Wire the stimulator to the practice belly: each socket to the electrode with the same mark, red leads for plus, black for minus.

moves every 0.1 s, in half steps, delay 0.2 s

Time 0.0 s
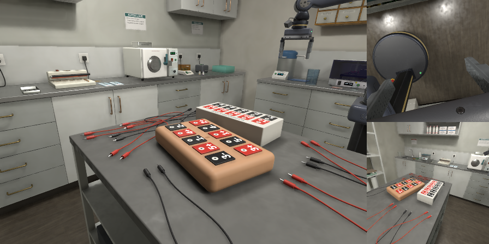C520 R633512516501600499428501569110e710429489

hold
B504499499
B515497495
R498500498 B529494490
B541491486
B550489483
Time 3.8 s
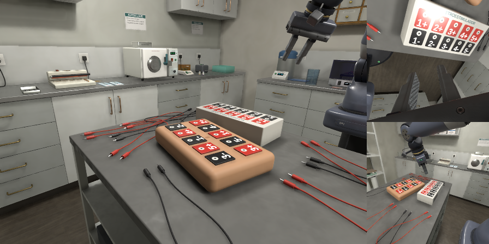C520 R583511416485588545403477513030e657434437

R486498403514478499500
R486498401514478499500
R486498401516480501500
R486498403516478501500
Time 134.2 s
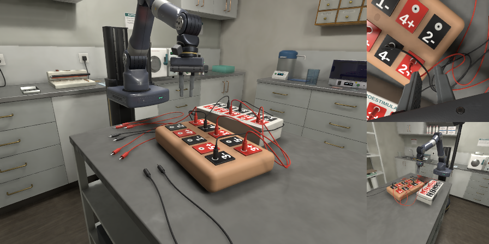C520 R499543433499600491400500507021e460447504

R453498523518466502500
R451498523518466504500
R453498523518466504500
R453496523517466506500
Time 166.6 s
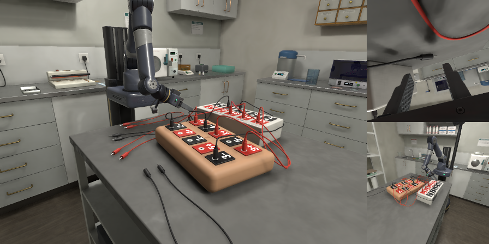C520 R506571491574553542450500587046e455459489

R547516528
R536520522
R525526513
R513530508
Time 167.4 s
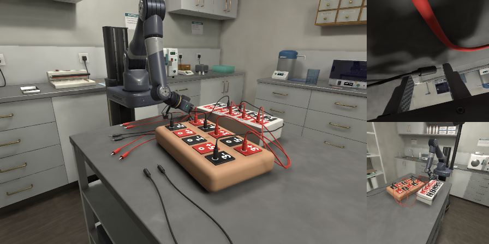C520 R518580497574553542450500587046e466466488

R498504500500500502460
R498504500500500502460
R498504500498500500460
R500504498498502500463
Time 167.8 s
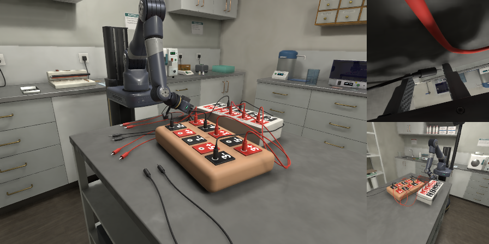C520 R518580498573552543450499587037e466466488

hold
hold
hold
hold
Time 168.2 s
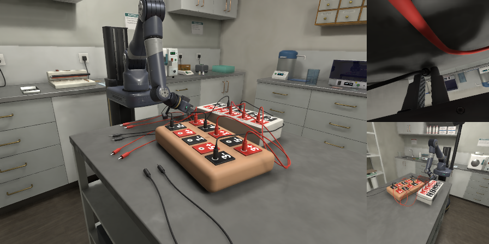C520 R517580498574552543450499587010e466466488

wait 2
R502482496
R502456496496500502500
R500426502487494511500
R498410504478490518500
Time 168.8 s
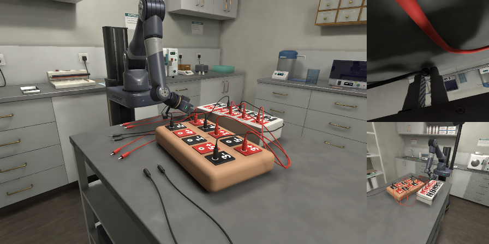C520 R518577497574553542451500587010e465462491

R499404506473488521500
R500404504473488523500
R502404500473488523500
R509406495473488523500
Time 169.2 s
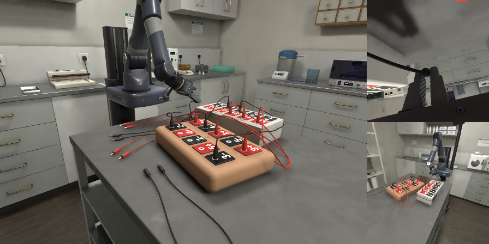C520 R518556498561571536443508582010e458441513

R520414482473488521500
R532424467475488521500
R544440451475488523500
R555460442473488523500
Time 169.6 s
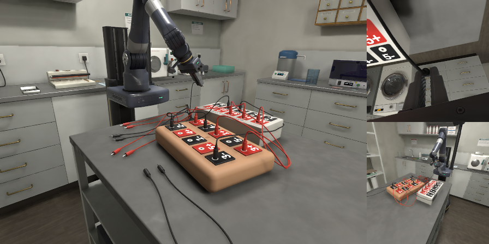C520 R521539495547584526435513575010e453433529

R562480437473488521500
R564494433473490521500
R564500431471490521500
R562502431471488521500
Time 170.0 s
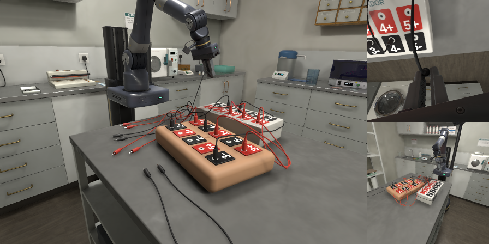C520 R534531482529595512426514565010e464437525

R562502431471488521500
R564502431473488521500
R564502431473488521500
R562506431471488521500
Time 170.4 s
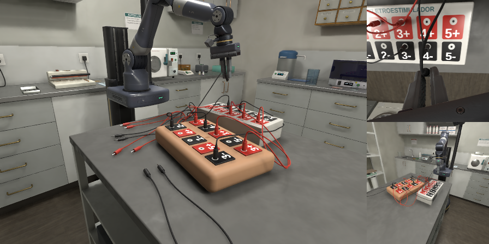C520 R548532467512599494418514555010e479449518

R560518432471488521500
R555532438471488521500
R541556454471488521500
R526574471471488521500
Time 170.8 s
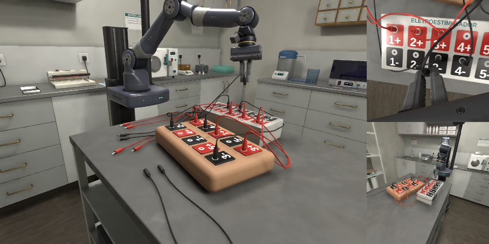C520 R562536452497597475411509545010e496469512

R512568485471488521500
R500554496475488521500
R498530502484492512500
hold
